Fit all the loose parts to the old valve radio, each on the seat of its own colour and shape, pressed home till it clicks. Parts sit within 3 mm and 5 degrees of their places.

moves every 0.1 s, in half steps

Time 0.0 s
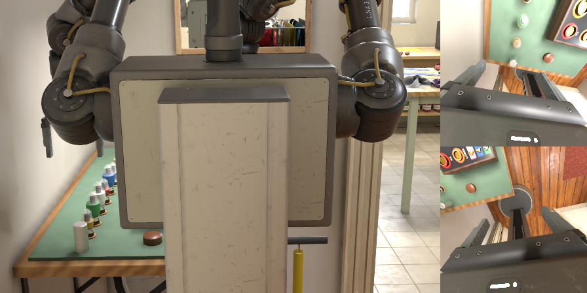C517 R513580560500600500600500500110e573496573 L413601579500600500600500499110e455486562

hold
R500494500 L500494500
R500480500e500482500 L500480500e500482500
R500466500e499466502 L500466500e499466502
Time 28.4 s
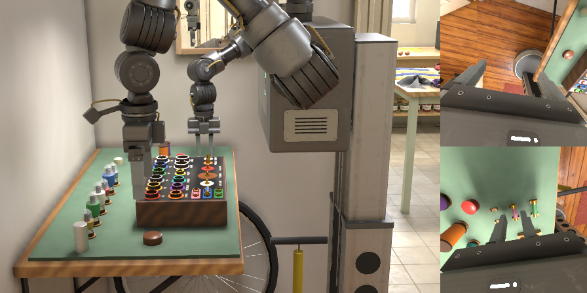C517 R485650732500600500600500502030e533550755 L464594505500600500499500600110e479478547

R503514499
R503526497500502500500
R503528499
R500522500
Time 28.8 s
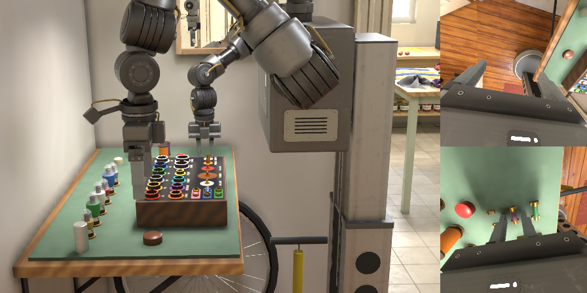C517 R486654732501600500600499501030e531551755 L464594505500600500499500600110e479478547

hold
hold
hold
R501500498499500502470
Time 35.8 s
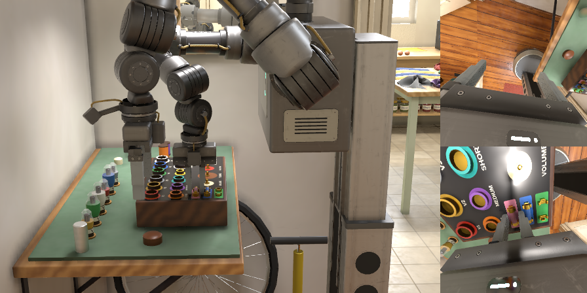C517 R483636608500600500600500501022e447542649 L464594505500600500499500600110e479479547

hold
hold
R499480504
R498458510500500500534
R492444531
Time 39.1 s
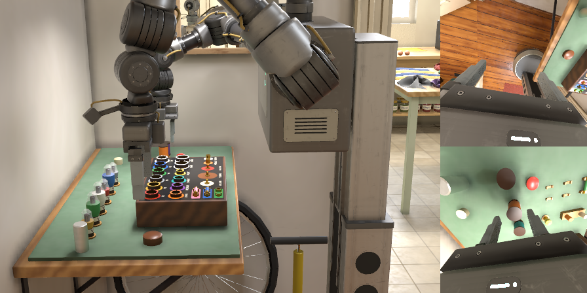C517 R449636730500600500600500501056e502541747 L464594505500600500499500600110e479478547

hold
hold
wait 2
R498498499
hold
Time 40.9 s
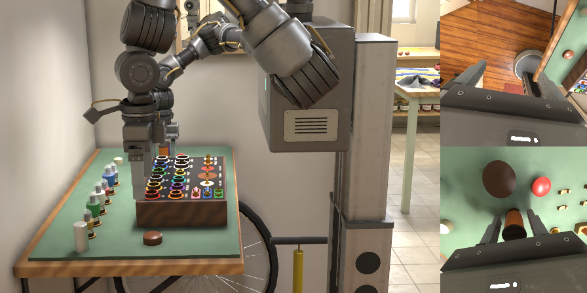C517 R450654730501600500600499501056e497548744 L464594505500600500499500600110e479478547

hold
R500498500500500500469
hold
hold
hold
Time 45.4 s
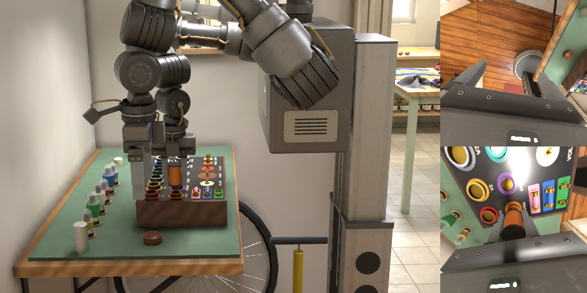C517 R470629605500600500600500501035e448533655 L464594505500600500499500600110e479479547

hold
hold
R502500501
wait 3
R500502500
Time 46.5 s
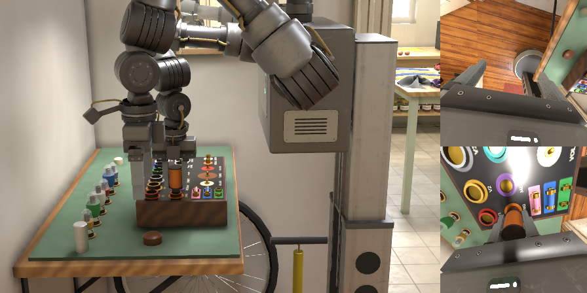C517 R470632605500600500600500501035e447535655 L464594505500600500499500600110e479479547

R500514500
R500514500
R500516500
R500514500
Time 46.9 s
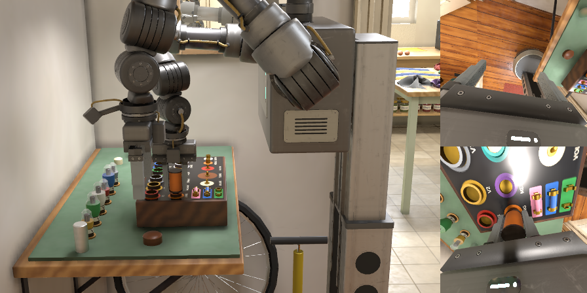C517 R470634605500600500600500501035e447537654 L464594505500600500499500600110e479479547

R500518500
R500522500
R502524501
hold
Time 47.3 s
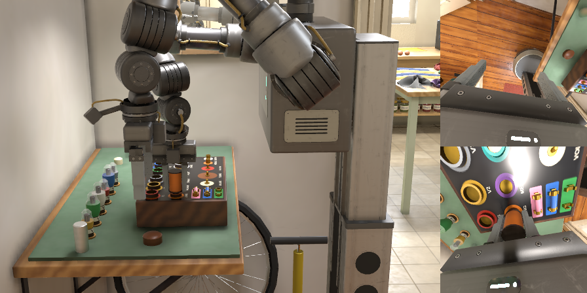C517 R470634605500600500600500501035e447537654 L464594505500600500499500600110e479479547

hold
hold
R500500500
R502498501498500499513
hold
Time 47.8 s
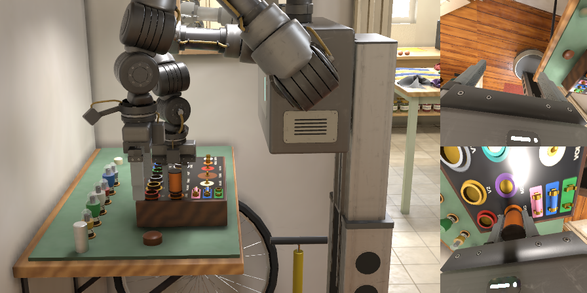C517 R470634605500600500600500501040e447537654 L463594505500600500499500600110e480479547

hold
hold
hold
hold
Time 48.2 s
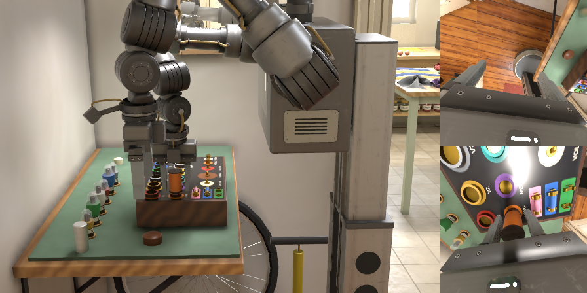C517 R470634605500600500600500501048e447537654 L464594505500600500499500600110e480479547

R500480500
R500456500
R500428500
R500412504500500500508
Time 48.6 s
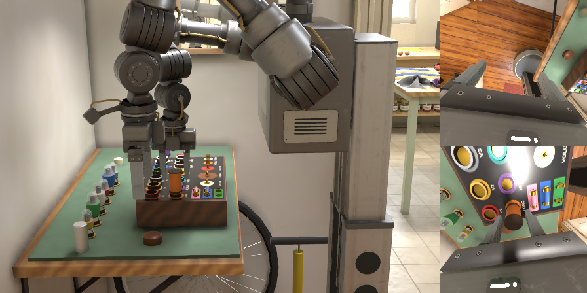C517 R470623605500600499600500501048e448531656 L464594505500600500499500600110e480479547

R497416525
R491434548
R483464579
R480486604e516484611
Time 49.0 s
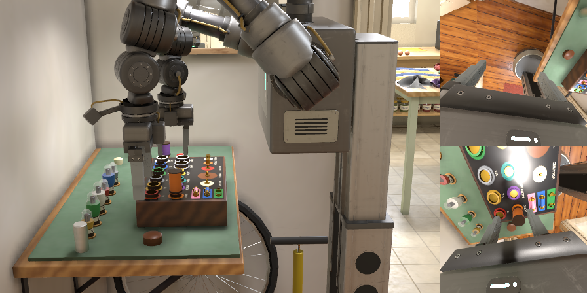C517 R468612616500600499600500501056e451520668 L464594505500600500499500600110e479479547

R479506618
R478516620
R476524619e534522624
R477526617e545506613
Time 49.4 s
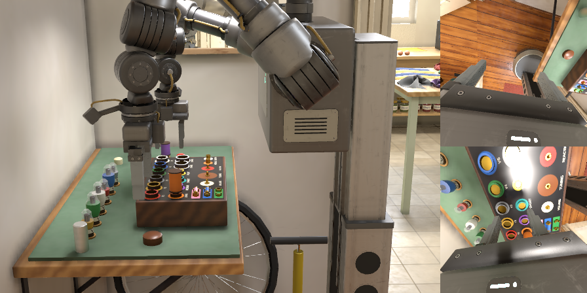C517 R463615641500600499600500501056e456522694 L464594505500600500499500600110e479479547

R478526616e551506607
R478524616502500501500e556518607
R478526616e561528604
R479526618
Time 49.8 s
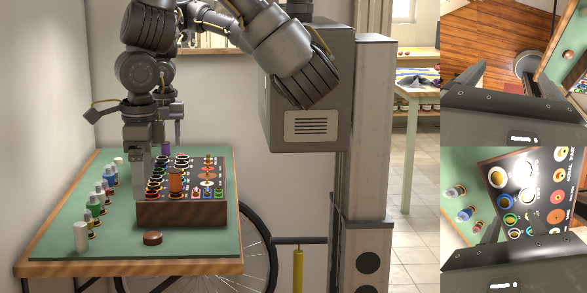C517 R459620664500600499600500501056e468525716 L464594505500600500499500600110e479479547

R477528617
R477528617
R478530616
R478532614
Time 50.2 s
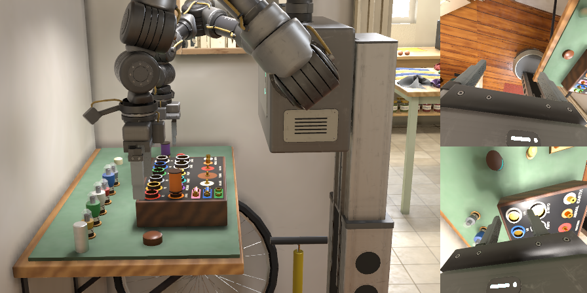C517 R454626688500600499600500501056e483532733 L464594505500600500499500600110e479479547

R479538612
R478544609
R482548594
R486550572
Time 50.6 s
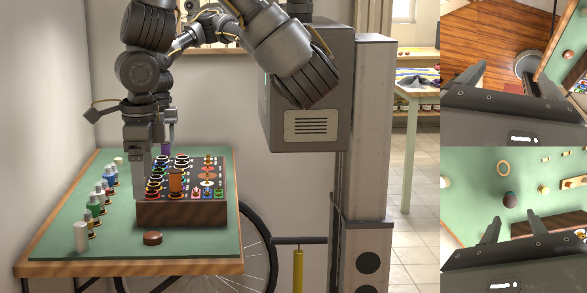C517 R450636709501600499600499501056e493539742 L464594505500600500499500600110e479479547

R491544540
R496534516
R498516499
R501504498
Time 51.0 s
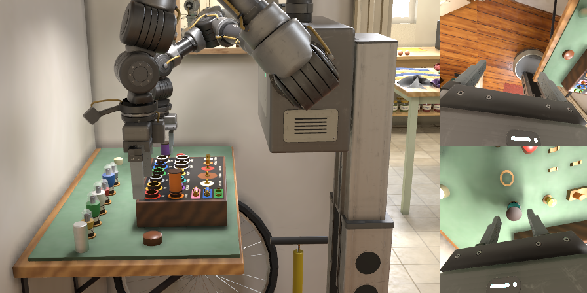C517 R450641712500600500600500501056e494543742 L464594505500600500499500600110e479479547

R501500498
hold
hold
hold
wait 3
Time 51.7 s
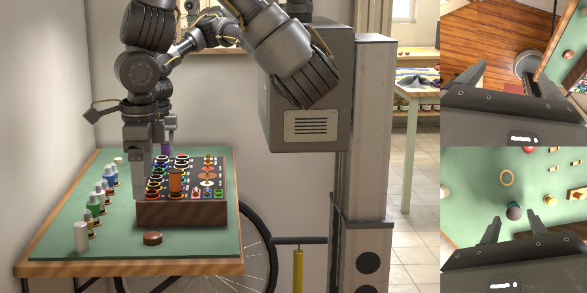C517 R450641712500600500600500501056e494543742 L464594505500600500499500600110e479479547

R501516498
R501534496502500501500e493524497
R501550498e489534494
R500550500
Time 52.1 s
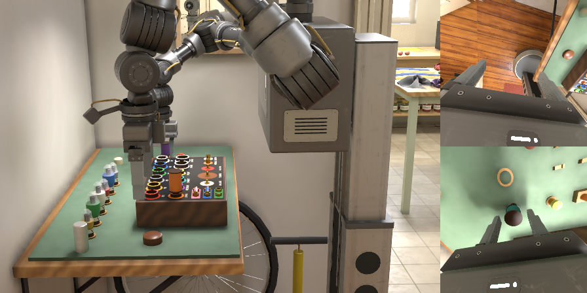C517 R450649712500600501600500501056e492546742 L464594505500600500499500600110e479479547

R500540500
R500524500
R500510500
hold
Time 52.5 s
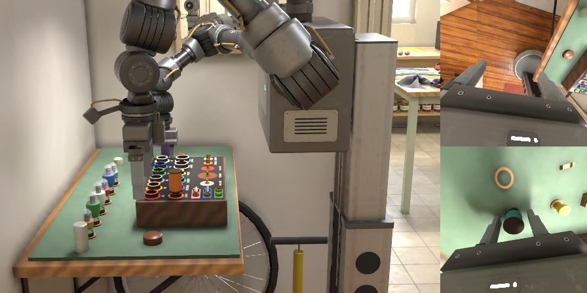C517 R450653712500600501600500501056e491550741 L464594505500600500499500600110e479479547

hold
R500500500500500500469
hold
hold
hold
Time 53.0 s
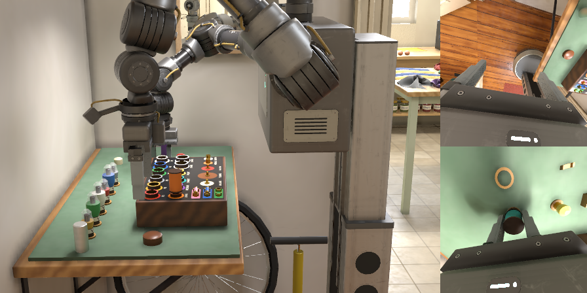C517 R450653712500600501600500501035e491550741 L464594505500600500499500600110e479479547

hold
hold
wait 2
R501478498
R501454496
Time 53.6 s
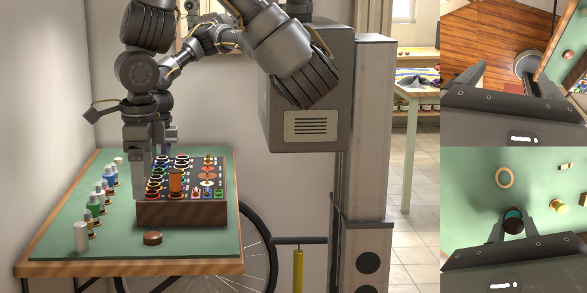C517 R450651712500600501600500501035e491549741 L464594505500600500499500600110e479479547

R504426484
R508408469
R515406444
R521416422e482456487
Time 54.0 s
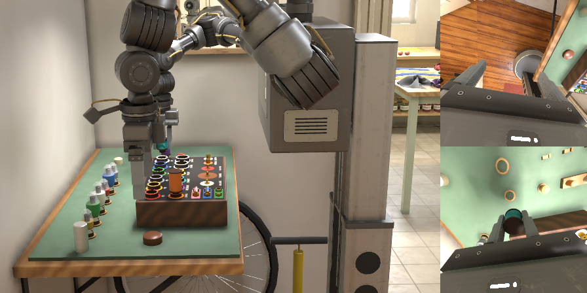C517 R452633704499600501600501501035e493542742 L464594505500600500499500600110e479479547

R523434404e464460476
R526448392e447460461
R531464385e433456445
R531474384e427454434
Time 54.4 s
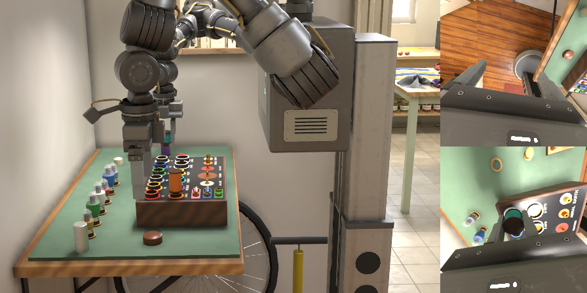C517 R457624683499600501600501501035e483533734 L464594505500600500499500600110e479478547

R531482384498500499500e425464422
R532486382e422474413
R533490380e420480399
R532496382e422486389
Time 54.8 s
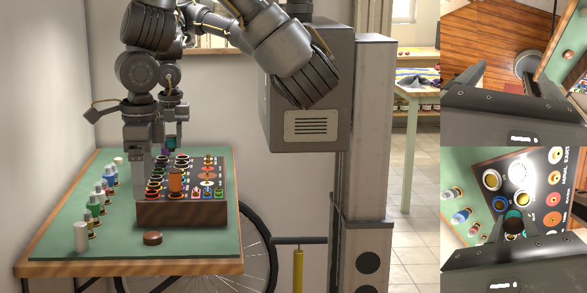C517 R464621659499600501600501501035e467527716 L464594505500600500499500600110e479479547

R529502383e428490381
R530508387e436500375
R527522401498498499500e448514388
R522532425
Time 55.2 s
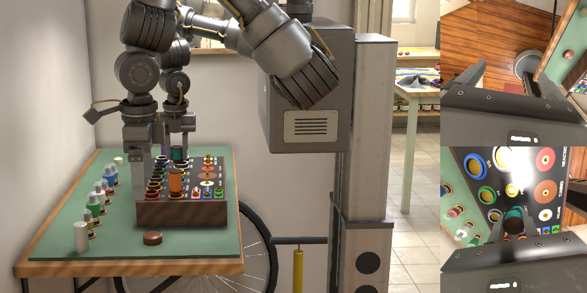C517 R469624637500600500600500502035e454527691 L464594505500600500499500600110e479479547

R511534459498500499500
R504530484
R500518500
hold
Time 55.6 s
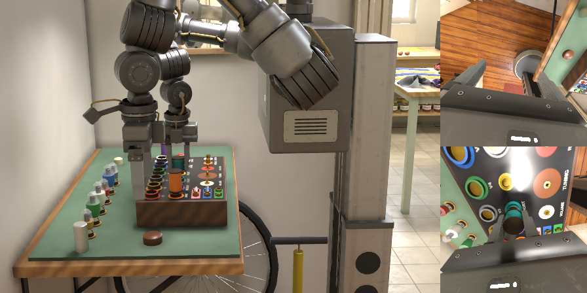C517 R470629634500600500600500501035e451533684 L464594505500600500499500600110e480479547

hold
hold
hold
hold
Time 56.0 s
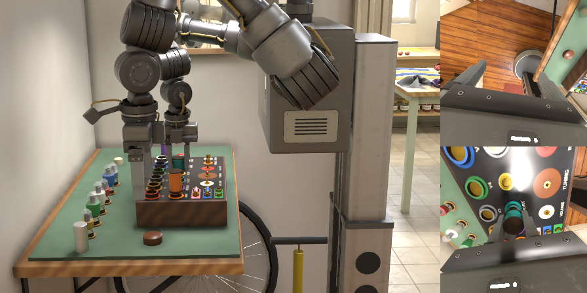C517 R470629634500600500600500501035e451533685 L464594505500600500499500600110e480479547

hold
hold
hold
R500506500
R500512500
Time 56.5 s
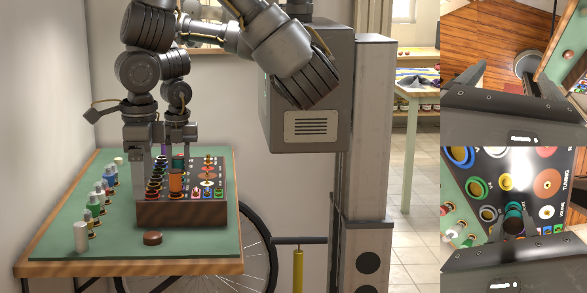C517 R470629634500600500600500501035e451533685 L464594505500600500499500600110e480479547

R500514500
R500514500
R500514500
R500514500
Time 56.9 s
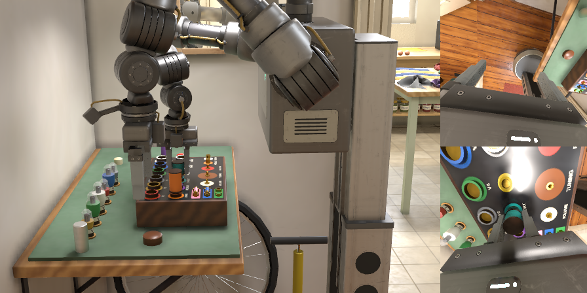C517 R470632634500600500600500501035e450536684 L464594505500600500499500600110e480479547

R500514500
R500514500
R500516500
R500520500
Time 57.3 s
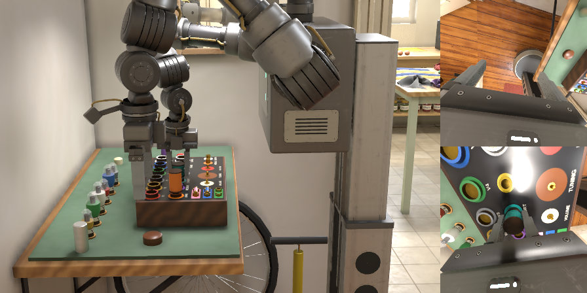C517 R470634634499600500600501501035e450538684 L464594505500600500499500600110e479479547

R500522500
R500524500
hold
hold
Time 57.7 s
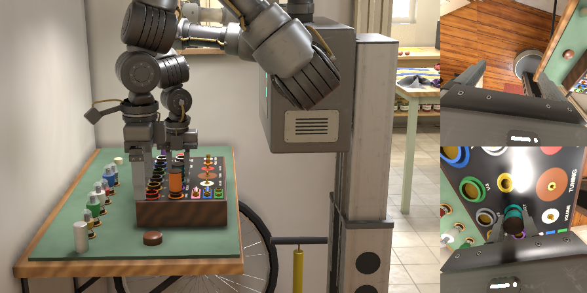C517 R470634634500600501600500501035e450538684 L464594505500600500499500600110e479479547

R499500502
R500500500498500499513
hold
hold
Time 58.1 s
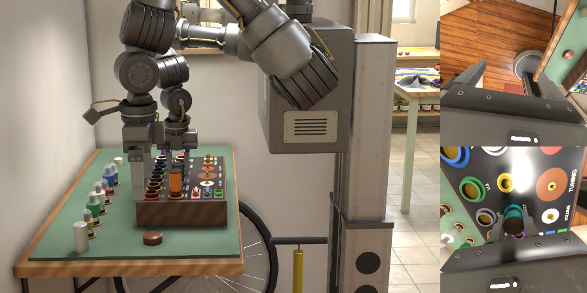C517 R470634634500600500600500502036e450538684 L464594505500600500499500600110e480479547

hold
hold
hold
R500478500
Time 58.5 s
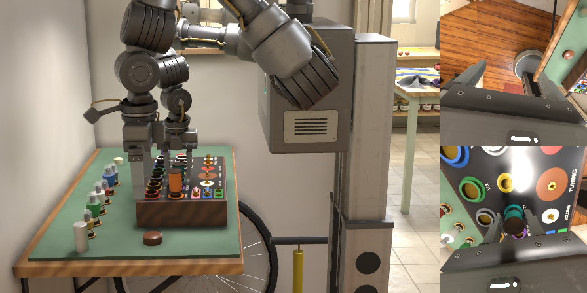C517 R470634634500600500600500501048e450538684 L464594505500600500499500600110e480479547

R502456501
R500432506
R498424516500500500508
R493432542
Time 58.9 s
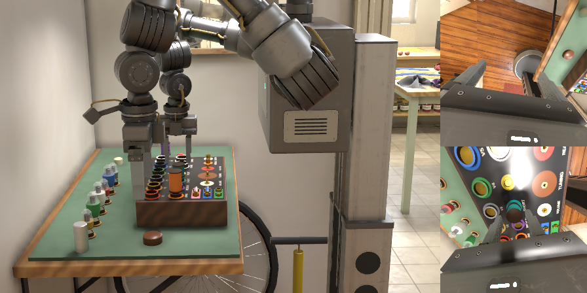C517 R470622635500600500600500502048e453527688 L464594505500600500499500600110e480479547

R488452572e546456588
R483474601
R480492616
R477508622
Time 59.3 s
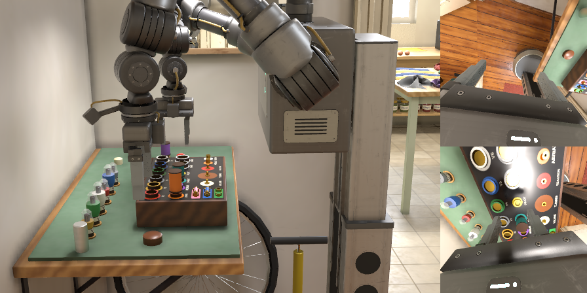C517 R466615653500600499600500502056e464523710 L464594505500600500499500600110e480479547

R479514618
R480518616e581526597
R479518618
R476518619502502501500
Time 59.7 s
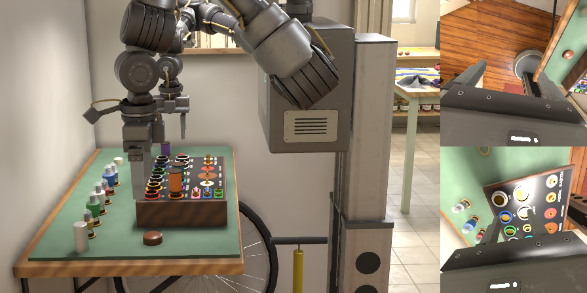C517 R462618677500600499600500501056e481528731 L464594505500600500499500600110e479479547

R478516620
R478518620502500501500
R479518618
R478518616e556520532
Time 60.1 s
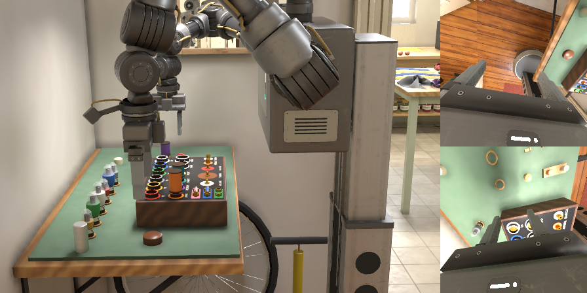C517 R458622702500600499600500501056e497535744 L464594505500600500499500600110e479479547

R477520617e548512525
R475520617e538514519
R477524617
R477528617
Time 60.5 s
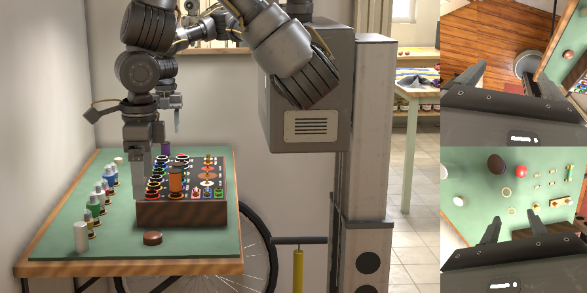C517 R453627726500600499600500501056e506538748 L464594505500600500499500600110e479479547

R477534611
R479538595
R483542573
R489538541
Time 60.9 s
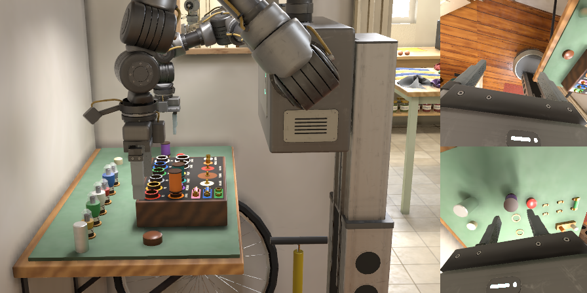C517 R450634745500600499600500501056e506542748 L464594505500600500499500600110e479479547

R494530515
R496516499502500501500
R499506497
hold
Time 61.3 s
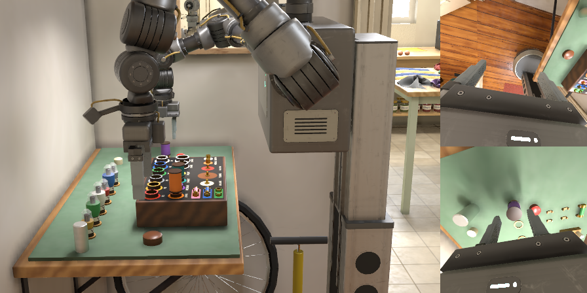C517 R449639747500600500600500501056e504544748 L464594505500600500499500600110e479479547

R500500500
hold
hold
R501520498
R501542496
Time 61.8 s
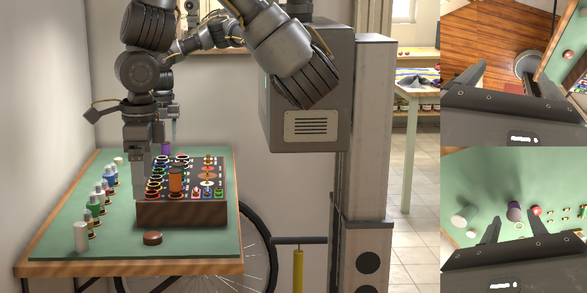C517 R450641747500600500600500501056e504544748 L464594505500600500499500600110e479479547

R501558496
R501560498
R500548500e483514494
R500532500
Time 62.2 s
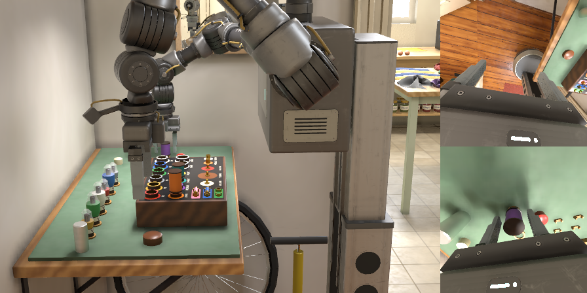C517 R449652747500600500600500501056e501548746 L464594505500600500499500600110e479479547

R500514500
hold
hold
R500498500500500500469
hold
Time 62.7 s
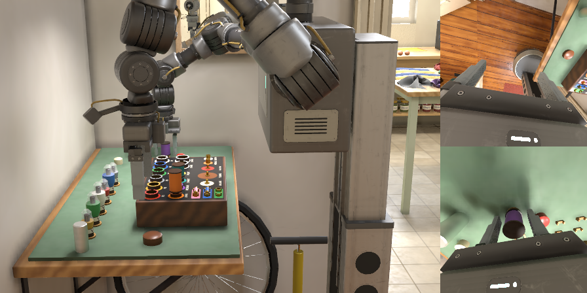C517 R449653747500600500600500501055e500549746 L464594505500600500499500600110e479479547

hold
hold
hold
hold
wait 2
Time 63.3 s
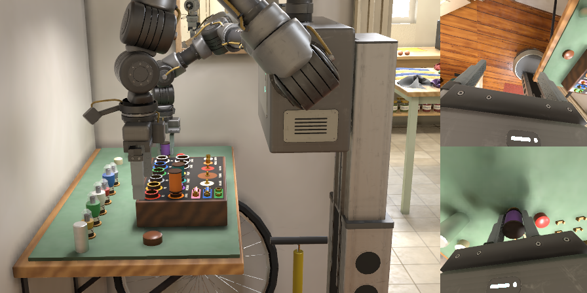C517 R449653747500600500600500501035e500549746 L464594505500600500499500600110e479479547

R501480498
R501456492
R505434470
R510424444
